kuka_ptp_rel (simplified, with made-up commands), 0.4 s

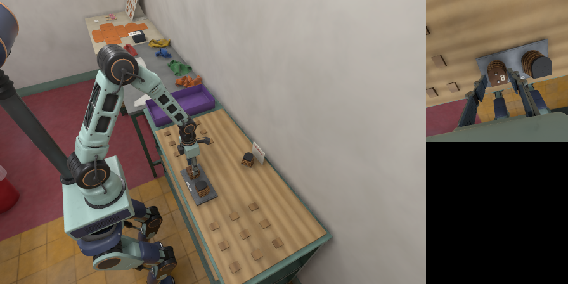R joints -14 30 -6 127 8 24 2, 401 60 91, -1 0 -100, 0 -100 0, 56. Torso joints 387. Base. Camera 216 -612 995, 28 62 -73, 90 -44 -3

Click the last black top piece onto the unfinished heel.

PTP_REL {A1 -0.80, A2 -1.80, A3 -0.51, A4 -0.16, A5 -0.37, A6 2.00, A7 0.71}
GRIP(60.9)
